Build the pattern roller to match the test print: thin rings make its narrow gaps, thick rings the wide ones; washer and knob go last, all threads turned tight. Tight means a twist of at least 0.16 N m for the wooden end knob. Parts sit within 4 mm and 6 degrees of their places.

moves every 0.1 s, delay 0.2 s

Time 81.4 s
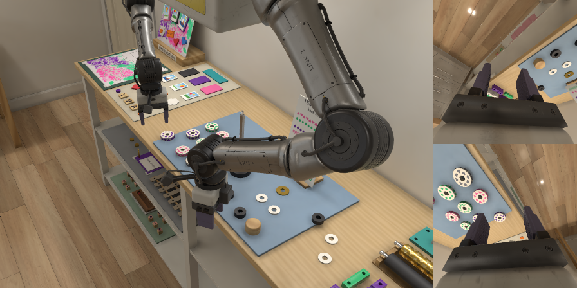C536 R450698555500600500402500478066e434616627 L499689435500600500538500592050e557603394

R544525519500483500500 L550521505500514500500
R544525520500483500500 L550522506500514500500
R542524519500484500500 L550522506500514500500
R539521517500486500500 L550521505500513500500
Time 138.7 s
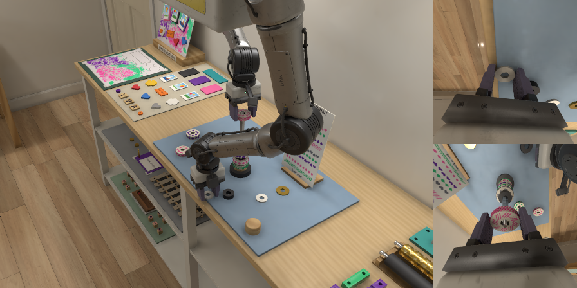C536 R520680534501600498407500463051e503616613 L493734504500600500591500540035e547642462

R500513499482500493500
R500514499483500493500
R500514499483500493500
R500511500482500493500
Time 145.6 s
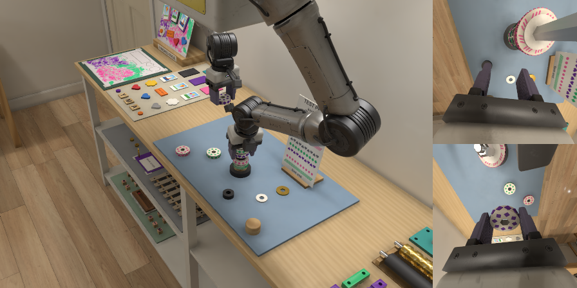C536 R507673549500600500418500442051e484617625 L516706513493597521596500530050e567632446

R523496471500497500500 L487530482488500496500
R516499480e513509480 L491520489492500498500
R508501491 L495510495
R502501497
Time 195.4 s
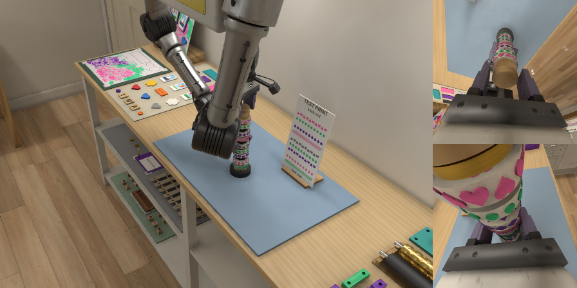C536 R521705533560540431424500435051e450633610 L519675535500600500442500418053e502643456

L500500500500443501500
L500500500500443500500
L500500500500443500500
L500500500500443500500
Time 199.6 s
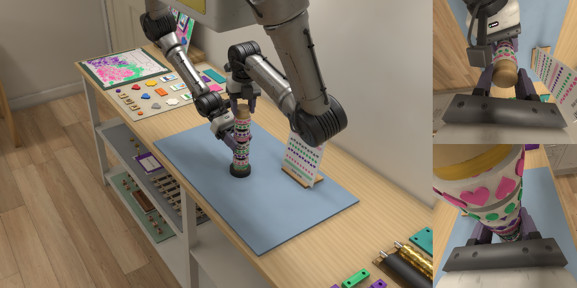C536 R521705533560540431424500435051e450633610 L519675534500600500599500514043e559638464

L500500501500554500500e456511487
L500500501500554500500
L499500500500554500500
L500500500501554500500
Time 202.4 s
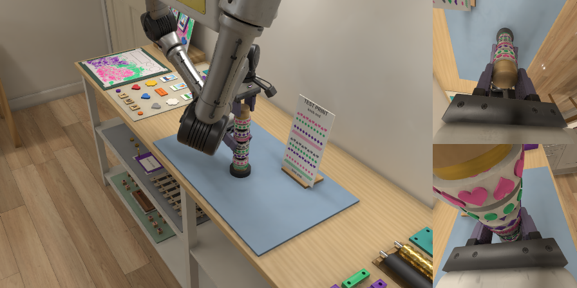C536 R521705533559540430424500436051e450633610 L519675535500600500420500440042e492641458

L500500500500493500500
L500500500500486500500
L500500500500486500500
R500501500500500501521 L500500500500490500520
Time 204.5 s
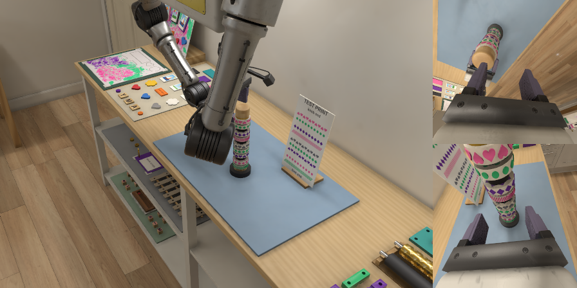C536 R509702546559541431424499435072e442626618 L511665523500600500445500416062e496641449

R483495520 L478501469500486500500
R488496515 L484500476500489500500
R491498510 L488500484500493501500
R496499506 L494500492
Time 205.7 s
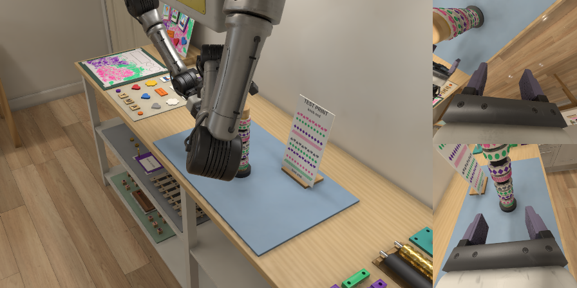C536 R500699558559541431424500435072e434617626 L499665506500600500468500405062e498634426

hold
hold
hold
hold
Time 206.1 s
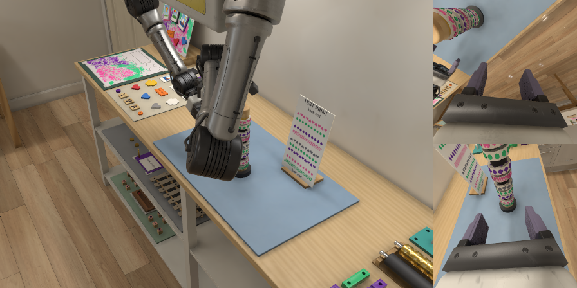C536 R500699558559541431424500435072e434617626 L499665506500600500468500405062e498634426

done
